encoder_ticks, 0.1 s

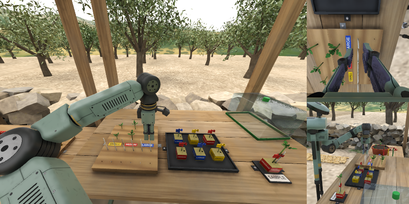R joints -40 107 64 115 63 105 31, 583 -142 124, 0 0 -100, -92 39 0, 23. Torso joints 607. Base. Camera 242 -33 478, 83 -32 -46, -35 -94 0
1592,3268,2771,3354,2760,3244,2398,23,607,0,0,2048

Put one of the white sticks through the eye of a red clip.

1590,3265,2774,3356,2764,3242,2398,23,607,0,0,2048
